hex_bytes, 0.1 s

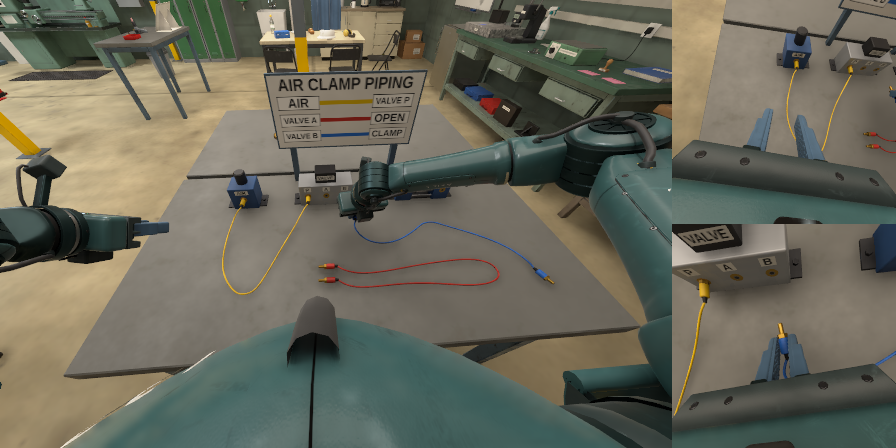R 51 447 440, -11 88 46, 98 1 22, 13. L -347 316 277, 9 71 70, 99 -1 -12, 32. Base. Head -4 48. Camera 1374, 0 74 67, 100 0 0

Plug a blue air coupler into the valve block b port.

8777CE8757D07FF85CFF1800800800800800800B62800800800800800
